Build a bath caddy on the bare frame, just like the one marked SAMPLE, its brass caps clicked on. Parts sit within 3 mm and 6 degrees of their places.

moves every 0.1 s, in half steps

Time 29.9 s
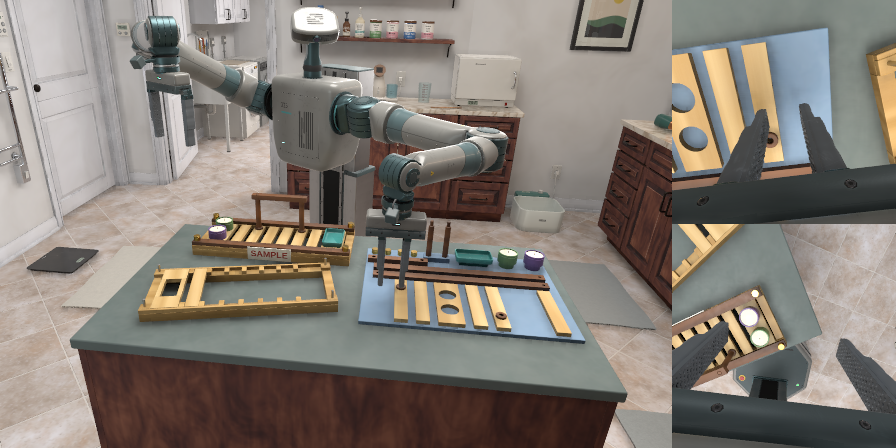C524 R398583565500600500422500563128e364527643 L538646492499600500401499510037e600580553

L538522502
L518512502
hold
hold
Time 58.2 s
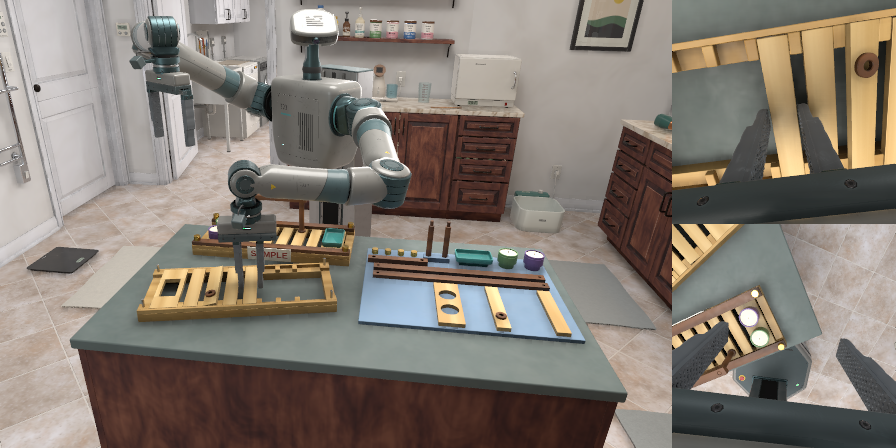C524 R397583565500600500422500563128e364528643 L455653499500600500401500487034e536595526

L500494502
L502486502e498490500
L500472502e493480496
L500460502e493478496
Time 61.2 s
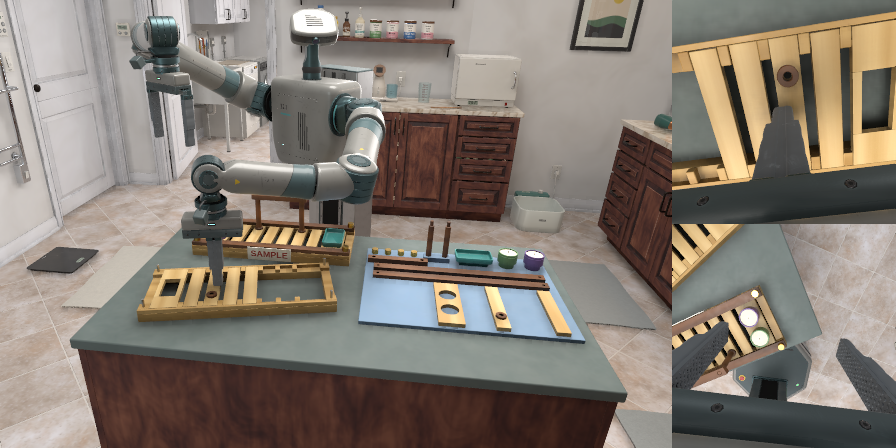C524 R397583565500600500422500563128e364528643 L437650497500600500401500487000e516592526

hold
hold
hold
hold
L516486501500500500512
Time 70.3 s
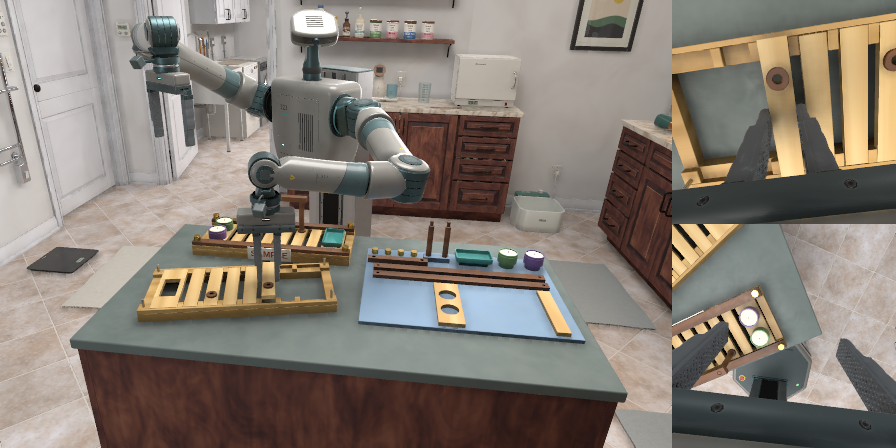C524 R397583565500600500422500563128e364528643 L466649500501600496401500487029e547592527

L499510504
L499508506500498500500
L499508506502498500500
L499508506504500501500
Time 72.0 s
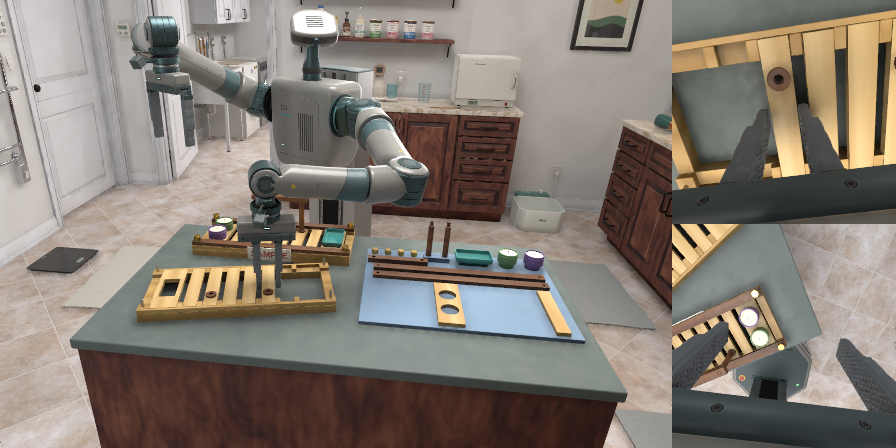C524 R397583565500600500422500563128e364528643 L466653501500600500401500487034e547594527

L500454502
L520444500
L558444496500502500500
L600452492500504500503e582474517
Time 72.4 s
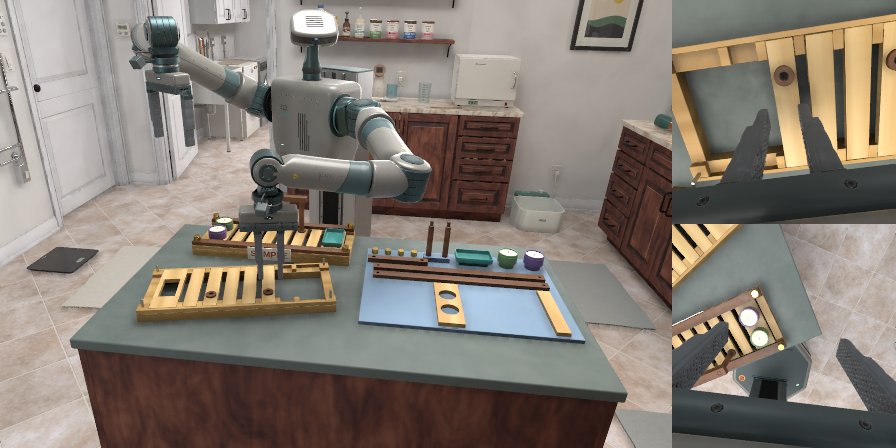C524 R397583565500600500422500563128e364528643 L469646500500600500401500487034e549591527

L629464488500506500500e603474526
L642474487500506500500e613476534
L646482487500506498500e612480540
L646486487500506498500
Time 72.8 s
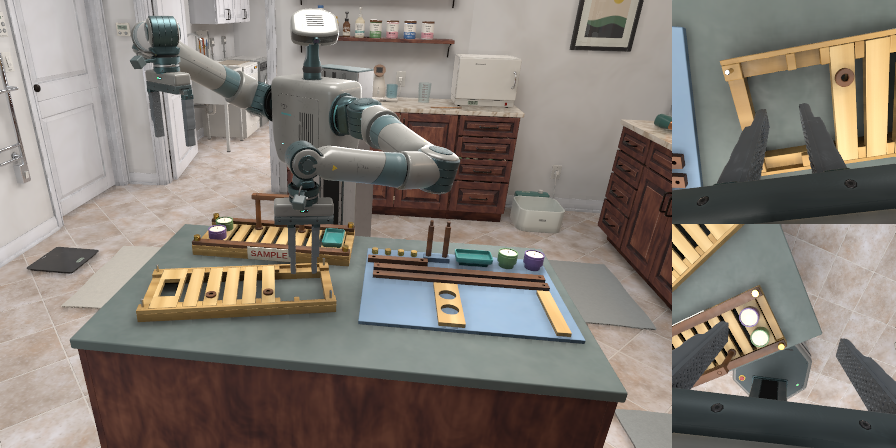C524 R398583565500600500422500563128e364528643 L487642498499600500401499490037e567587532

L646488487500506498500
L648490486500506500500
L648492486500506500500
L650494486500506500500
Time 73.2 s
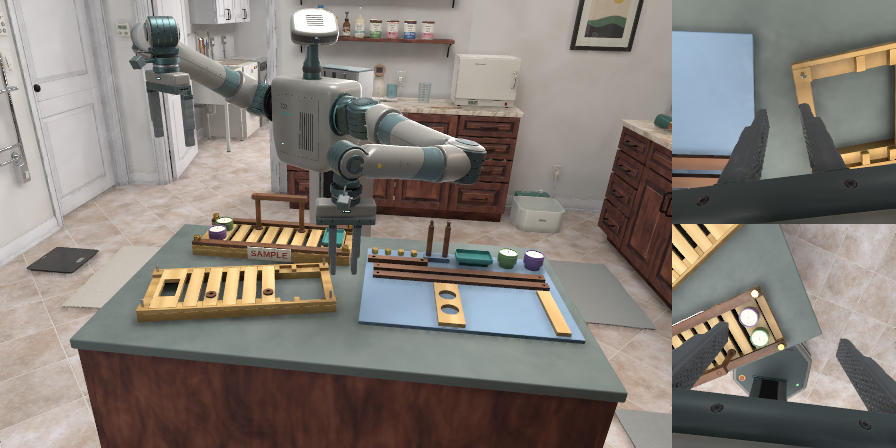C524 R397583565500600500422500563128e364528643 L513640495499600500400499494037e584584541

L648496486500506498500
L648496486500506498500
L648496486500506498500
L648498486500506500500
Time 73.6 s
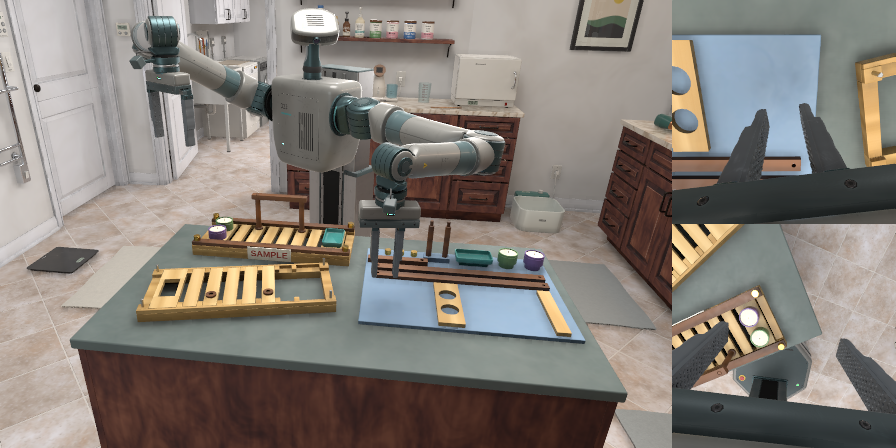C524 R397583565500600500422500563128e364528643 L537640492500600501400500497037e598581551

L648498486498508500500
L648500486
L650500488498506498500
L648502486500506498500
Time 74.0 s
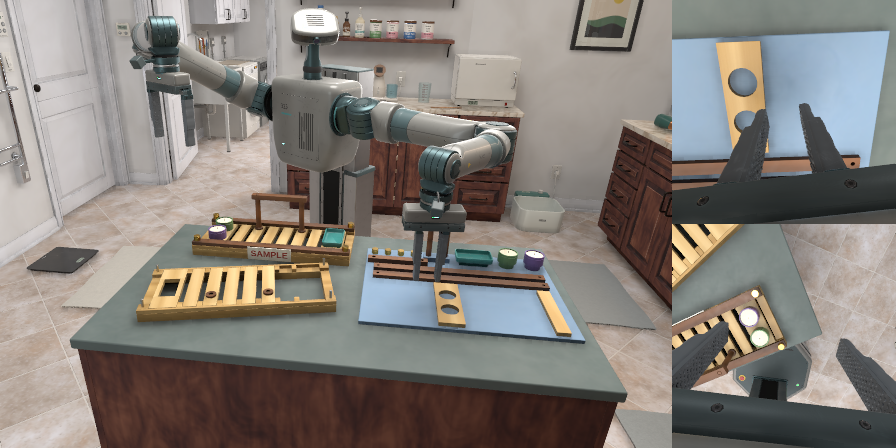C524 R398583565500600500422500563128e364528643 L560640490499600500400499501037e608577561

L650504486500506498500
L648506486498506500500e530492533
L648506486498506500500
L648508488498506500500
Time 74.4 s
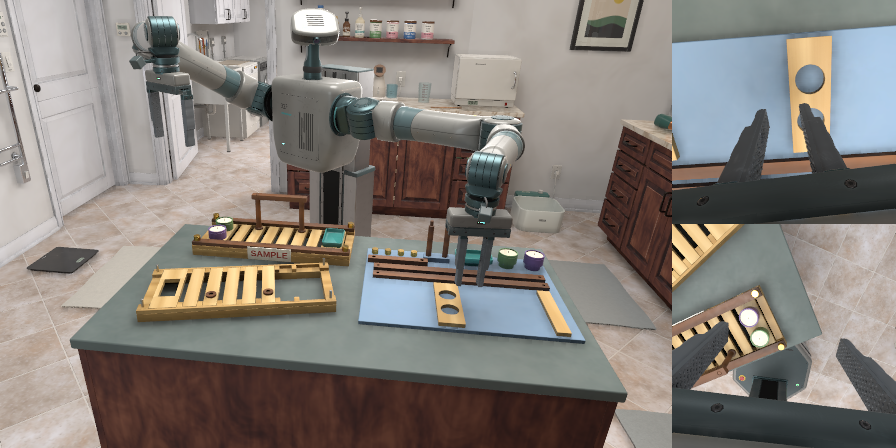C524 R397583565500600500422500563128e364528643 L584642487499600500400499505037e613575567

L648510486498506498500
L648514486498506498500
L648516486498508498500
L642520487
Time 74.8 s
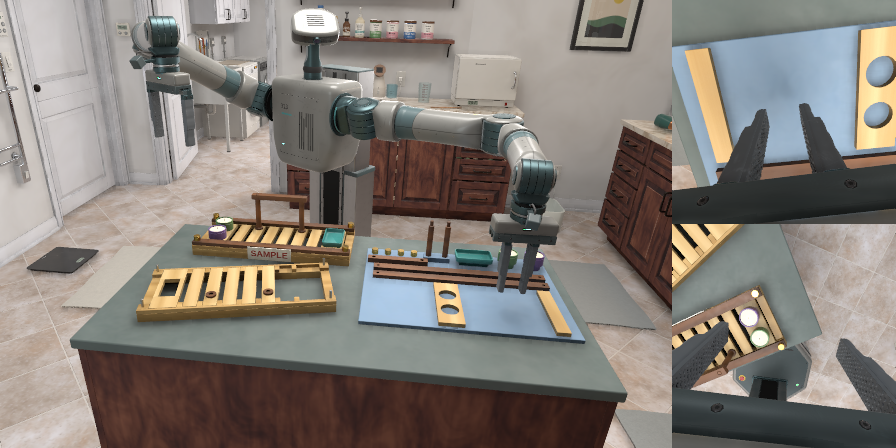C524 R397583565500600500422500563128e364528643 L608644484499600500400499508037e615574569

L633524489498506498500
L610528490
L583530493498504498500
L552526496
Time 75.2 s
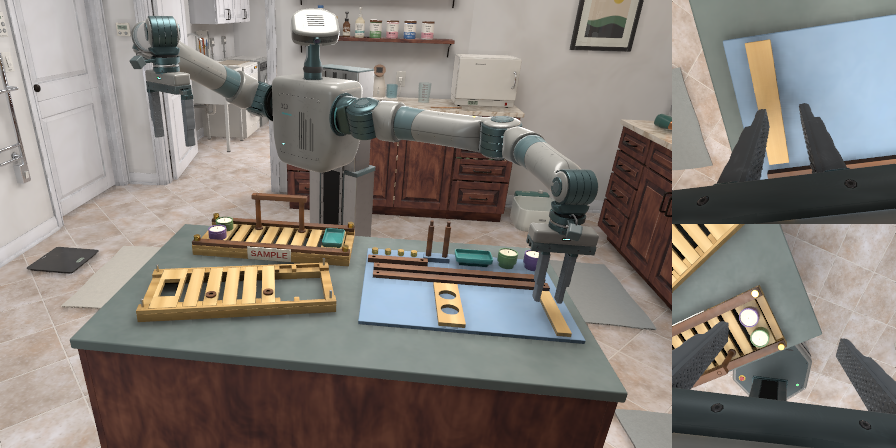C524 R398583565500600500422500563128e364528643 L627649482499600500401499511037e612575566

hold
L510506502
hold
hold
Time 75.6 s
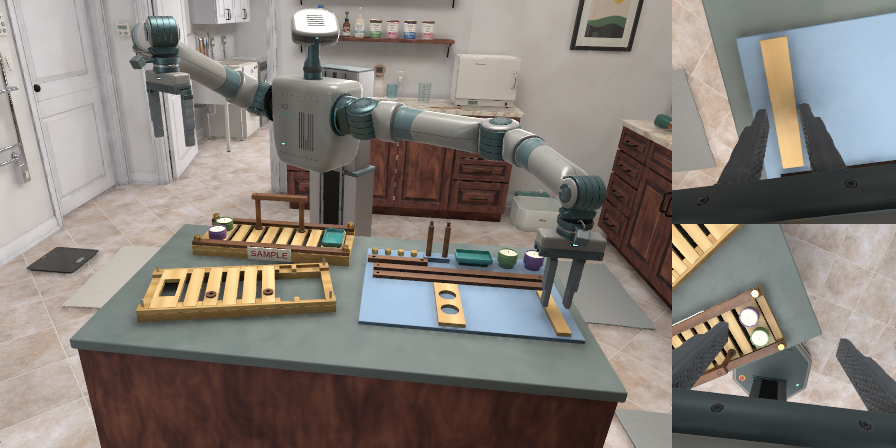C524 R397583565500600500422500563128e364528643 L630651482500600500401500512037e612576565

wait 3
L498496502
hold
hold
L497508504
L499516504
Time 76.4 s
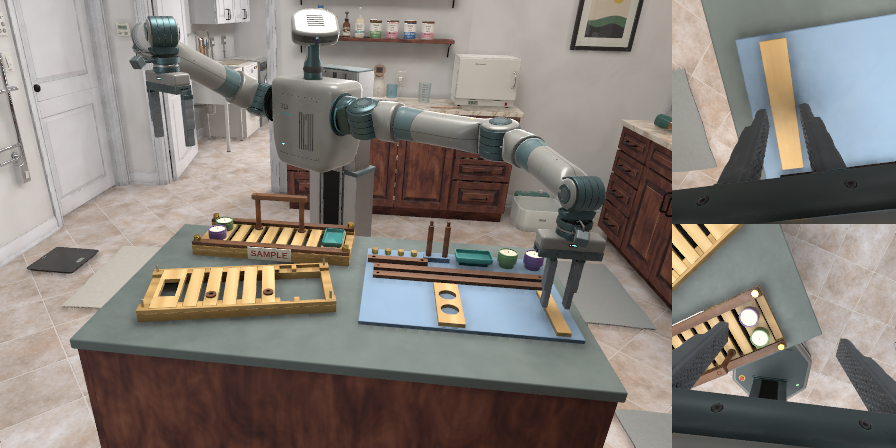C524 R397583565500600500422500563128e364528643 L630651482500600500401500512037e612576565

L499524504
L499522504
L499518504
L499510504
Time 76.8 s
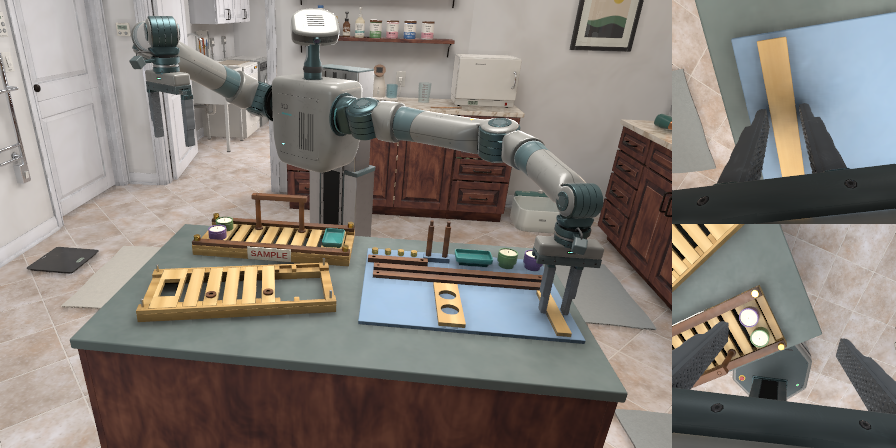C524 R397583565500600500422500563128e364528643 L630656482500600500401500512037e611577565

L499504504
hold
hold
L500498502500500500481
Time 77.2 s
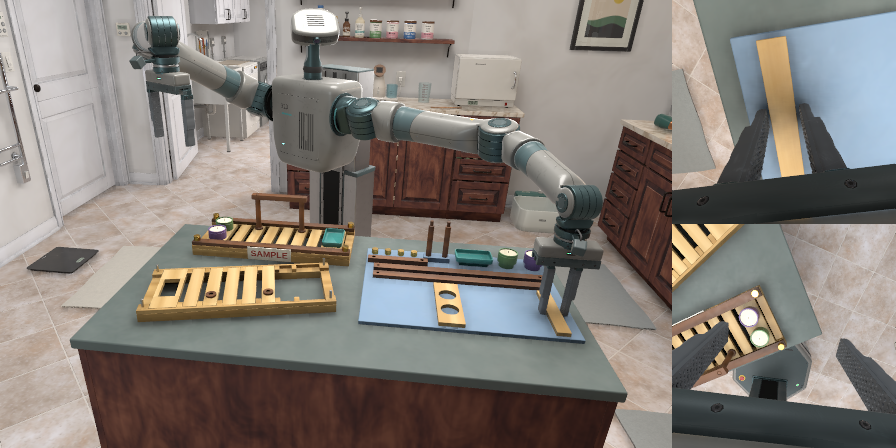C524 R397583565500600500422500563128e364528643 L630656482500600500401500512034e611577565

hold
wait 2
L497494504
L491480504
L478464508
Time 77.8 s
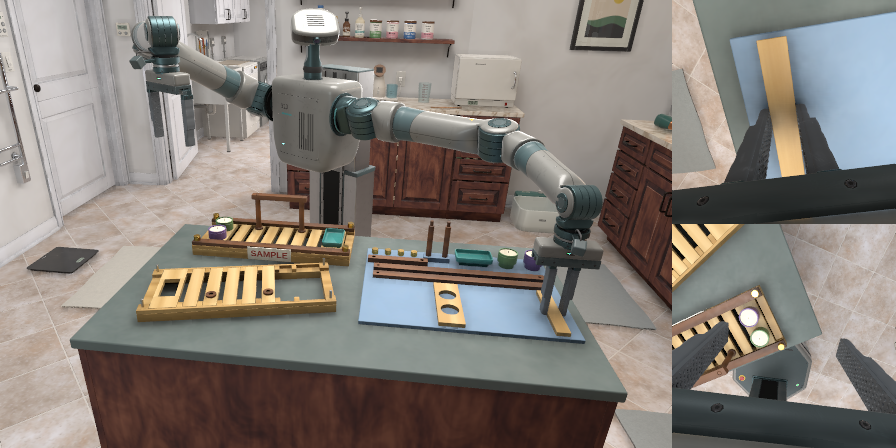C524 R397583565500600500422500563128e364528643 L629656482500600500401500512029e611577565

L445452511500498500500
L411448516500496500500
L380454518500494500500
L365460521500494500500
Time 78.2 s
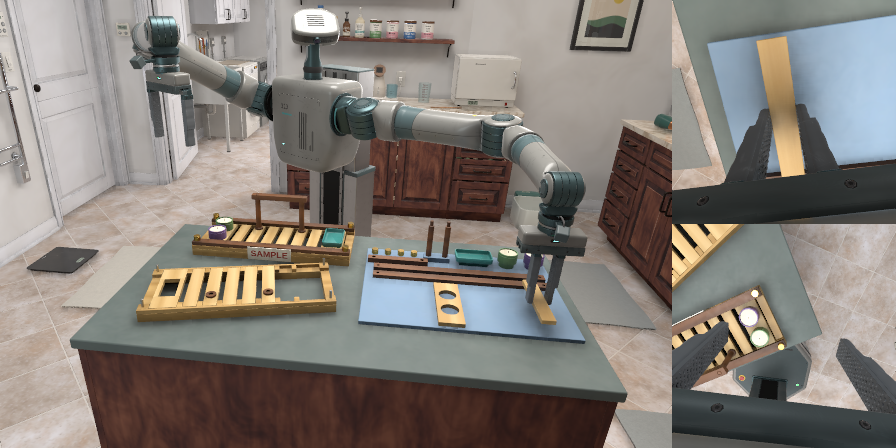C524 R397583566500600500422500563128e364528643 L618649483501600500400501510029e614574569

L357466521502494502500
L354472523502494502500
L352474522502492502500
L350478522
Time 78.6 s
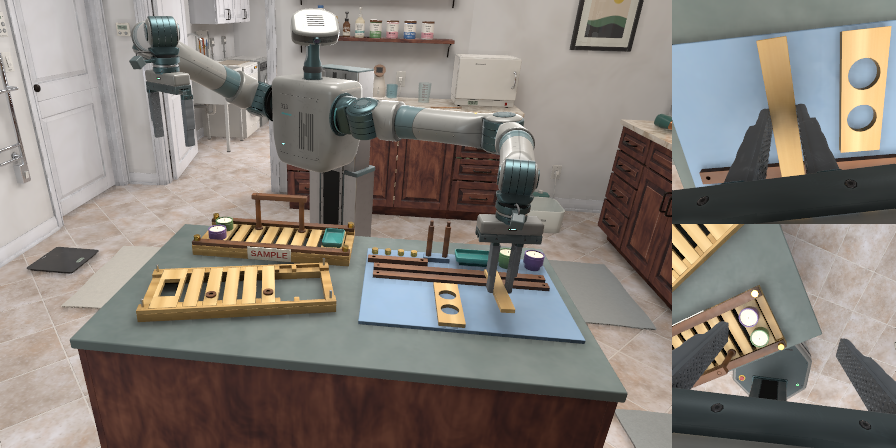C524 R397583565500600500422500563128e364528643 L595644486501600500400501506029e615573569

L350480522500492502500
L350482522
L350484524502494502500
L352486524502494502500
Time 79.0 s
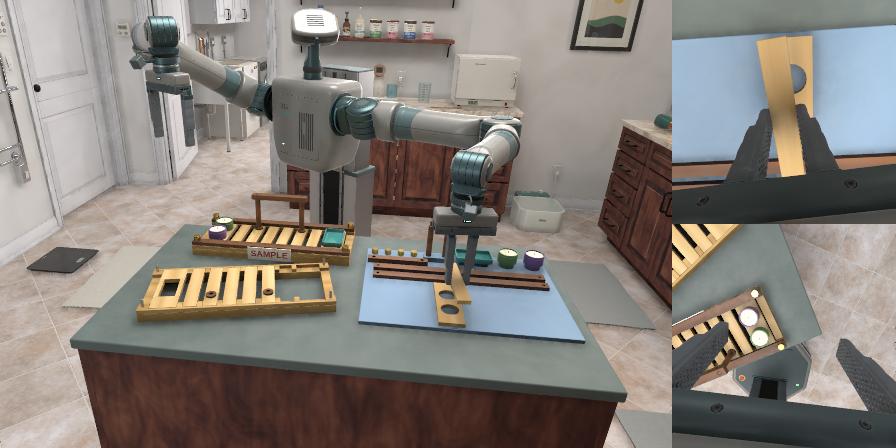C524 R397583565500600500422500563128e364528643 L572641489501600499400501503029e611575565

L352488522502492502500
L352488522
L352490522500494500500
L350492522498494500500e436524436
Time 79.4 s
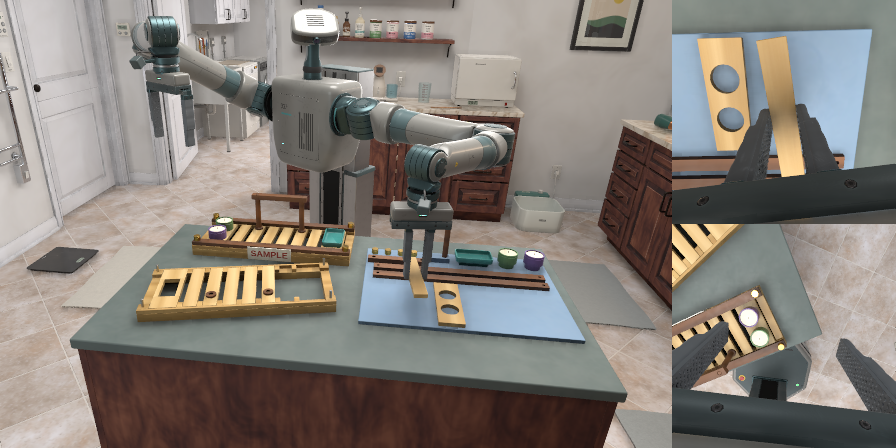C524 R397583565500600500422500563128e364528643 L548640492500600500400500499029e604579557

L350494522498492500500e430520434
L350494522496492501500
L352496524
L352498522496494501500
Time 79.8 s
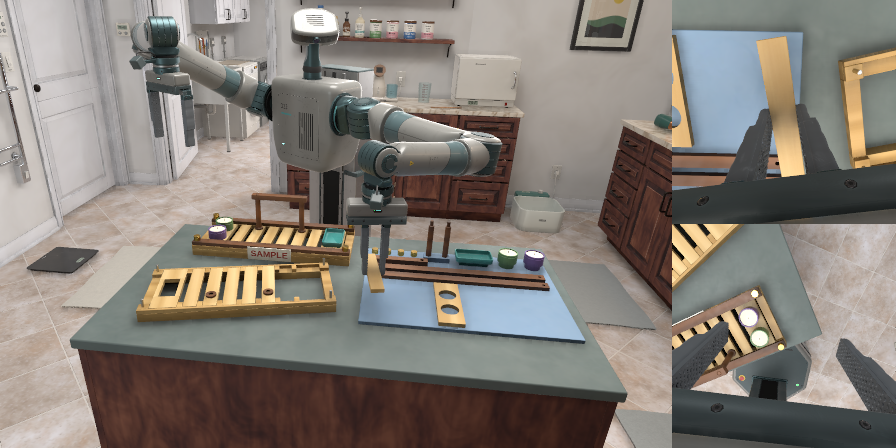C524 R397583565500600500422500563128e364528643 L527640495501600499400501495029e592582546

L352502522498494502500
L352506522498494502500
L352510524498494502500
L354514523496494501500
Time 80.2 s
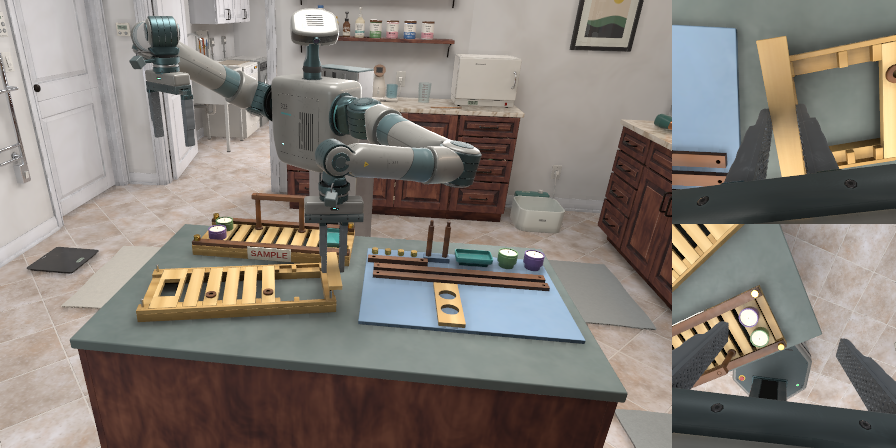C524 R397583565500600500422500563128e364528643 L501641498500600497400500491029e577586537

L361522520496494501500e389524454
L376530519498494500500e394522461
L407536515
L436534511
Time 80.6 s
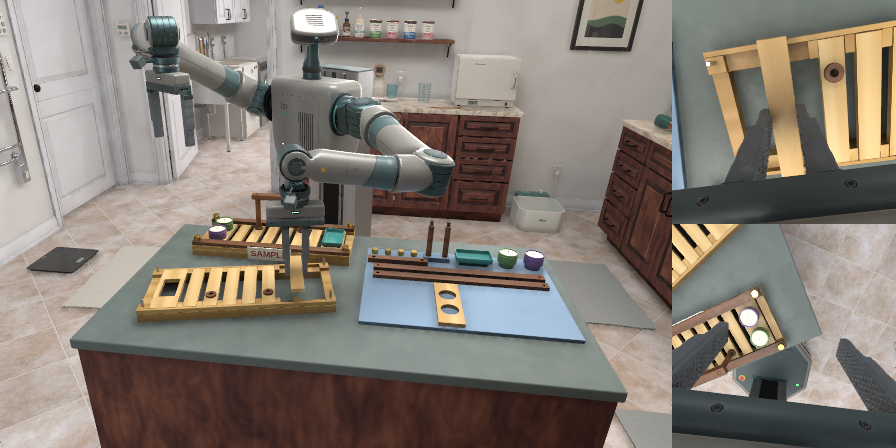C524 R397583565500600500422500563128e364528643 L481645501501600496401501488029e560589530

L468526508
hold
hold
L497498504
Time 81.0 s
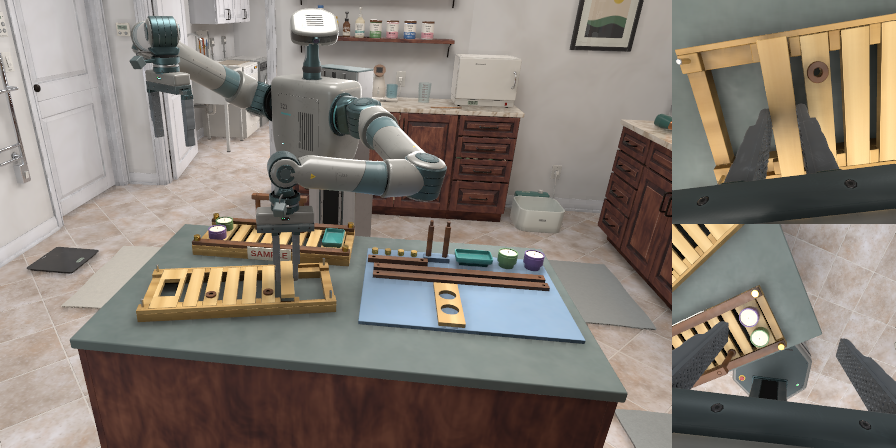C524 R398583565500600500422500563128e364528643 L477649501501600496401500488029e557591529

hold
hold
hold
L498498502
L498500502
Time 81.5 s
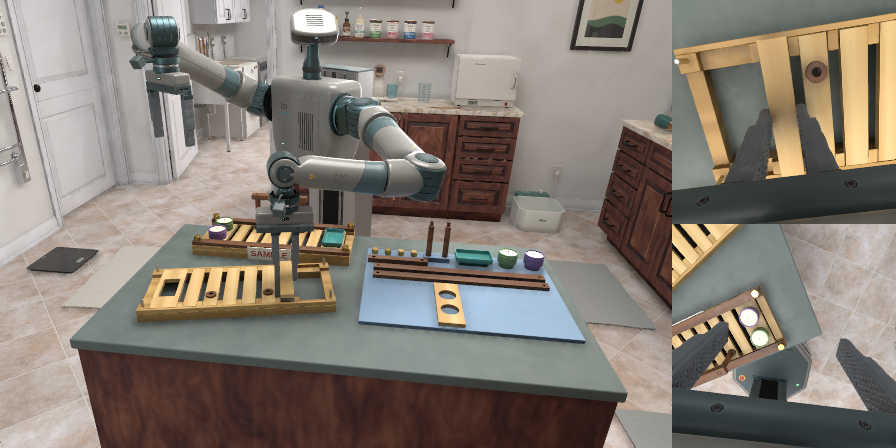C524 R397583565500600500422500563128e364528643 L476649501501600496401500488029e557591529

L498506502
L499508504
L498508508
L498508508502500500500
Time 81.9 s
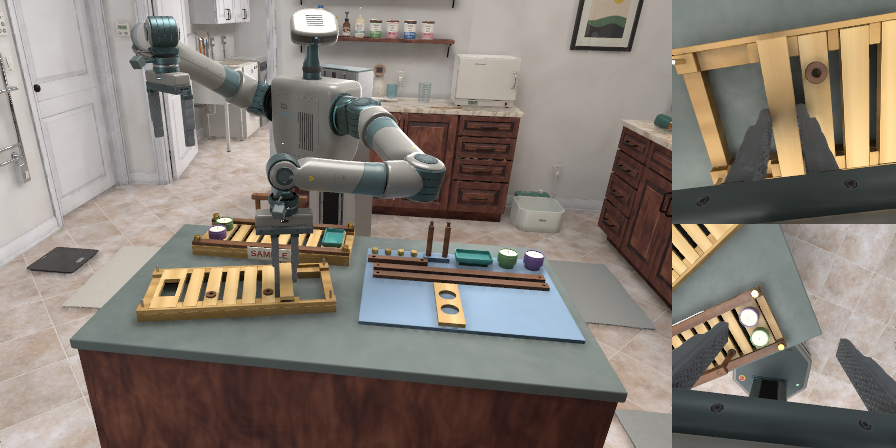C524 R397583565500600500422500563128e364528643 L476650501501600496401500488029e557592529

L499508506504498501500
L499510504506498501500
L500512502506500501500
L500510502
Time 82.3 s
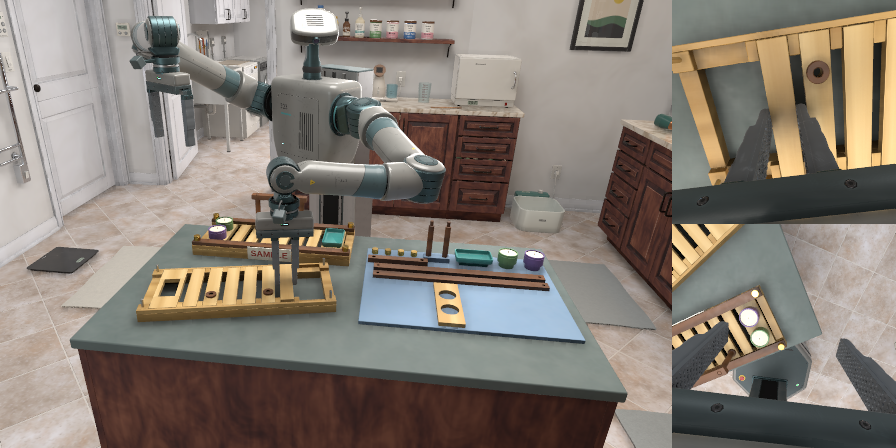C524 R398583565500600500422500563128e364528643 L476652502500600499401500488029e556593530

L500506502502500500500
hold
hold
hold
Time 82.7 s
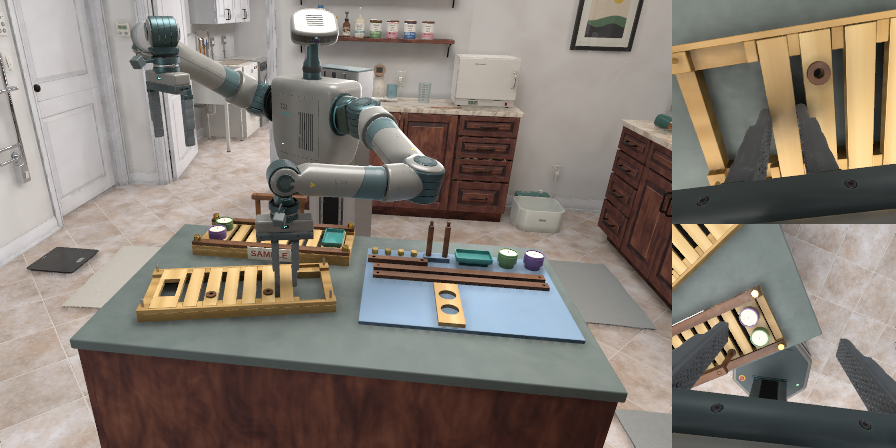C524 R397583565500600500422500563128e364528643 L476653502500600500401500488029e556593530

L500498502500500500510
L500498502500500500505
L497498504
hold
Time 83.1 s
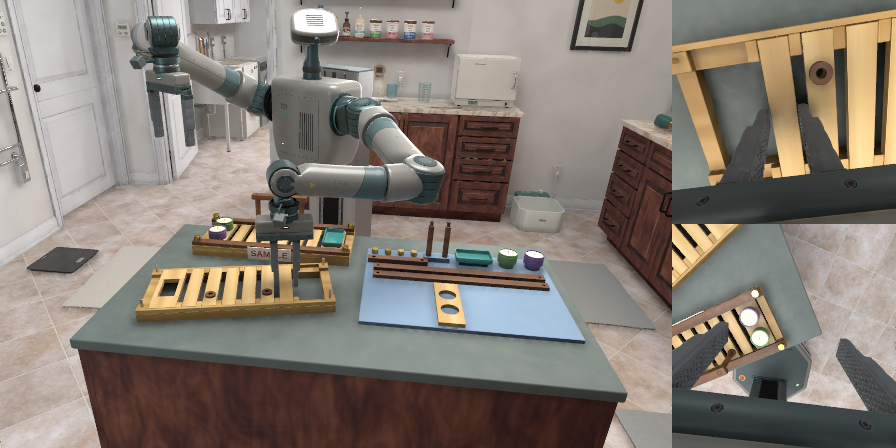C524 R398583565500600500422500563128e364528643 L476653502500600500401500488034e556593530

L499494504
L502486502
L504472503
L506456501
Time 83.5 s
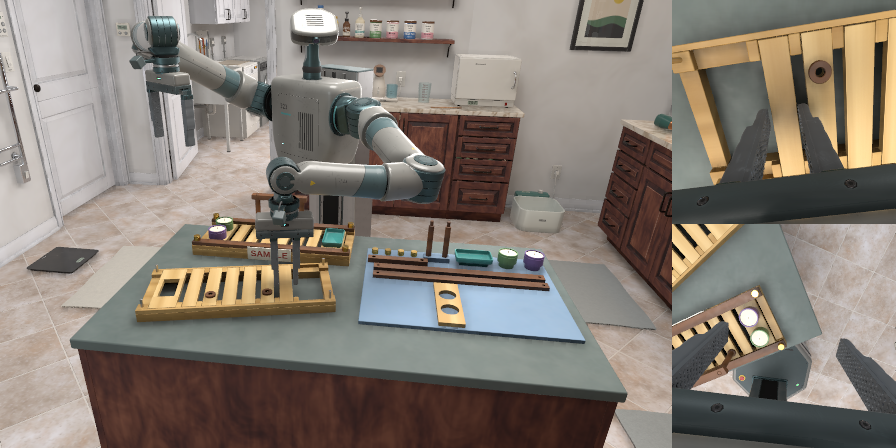C524 R397583565500600500422500563128e364528643 L476651502500600500401500488034e556593529

L529446498500502500500
L567446493500504500500
L604452489500506500515
L632464485500510500500
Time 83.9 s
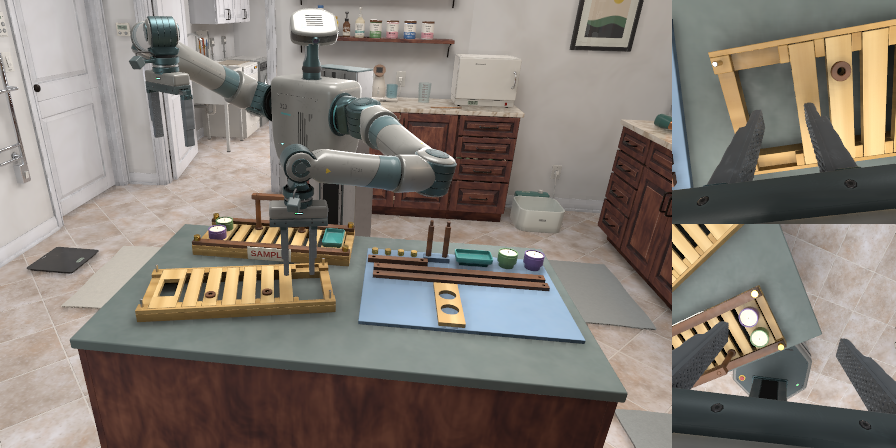C524 R397583565500600500422500563128e364528643 L487643500500600500401500490049e563589531

L644474483500510500517
L649484482500512500500
L649488482500510500500
L648492484500512498500
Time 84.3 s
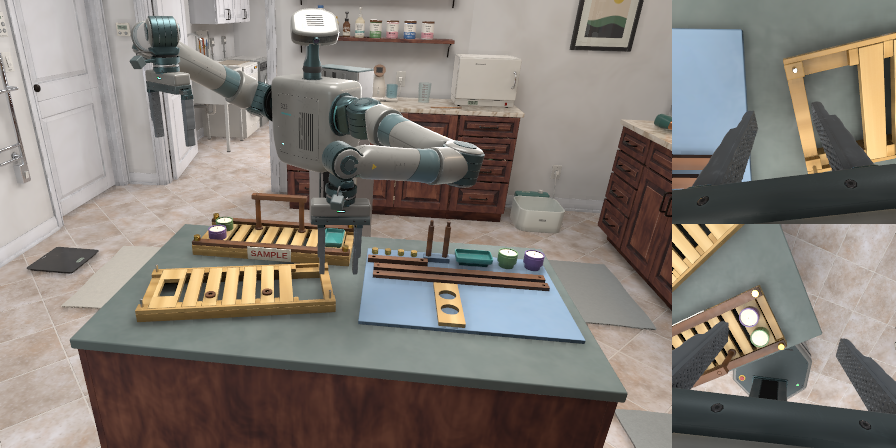C524 R398583565500600500422500563128e364528643 L510641497499600500400499496065e581586539

L650496484500510498500
L651500482500510498500
L651504482500510500500
L651506482500510500500
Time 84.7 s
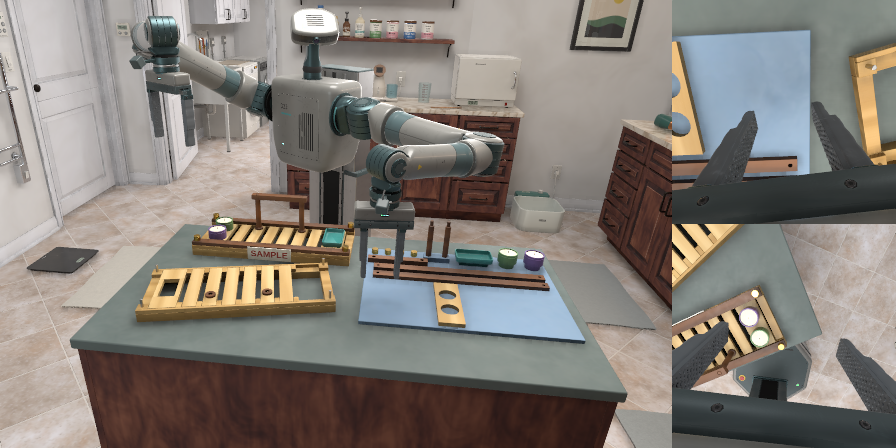C524 R397583565500600500422500563128e364528643 L534642494500600500400500502065e596582549

L651510482500512500500
L651514482498512498500
L644522483498510498500
L636528485498510498500
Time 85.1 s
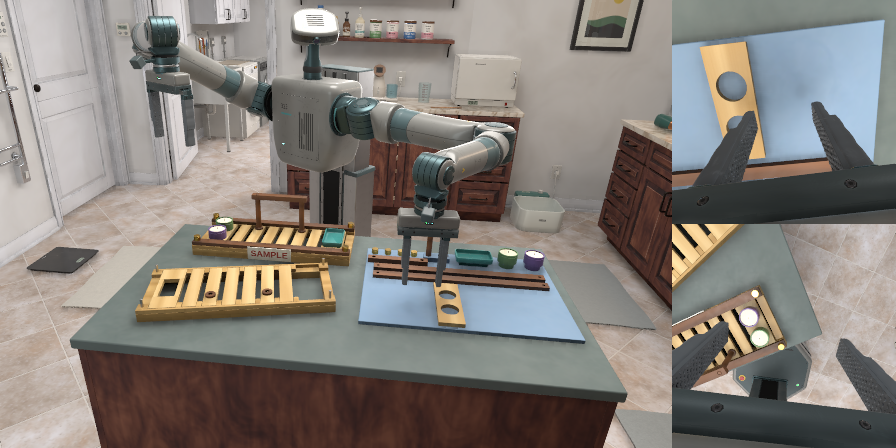C524 R398583565500600500422500563128e364528643 L555644491500600500400500508065e606578559

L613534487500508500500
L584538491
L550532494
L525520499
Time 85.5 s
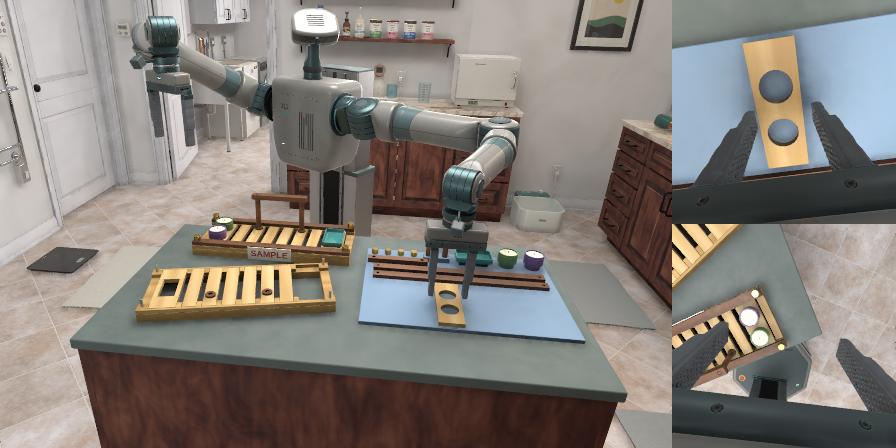C524 R398583565500600500422500563128e364528643 L571651489499600501401499511065e610576564

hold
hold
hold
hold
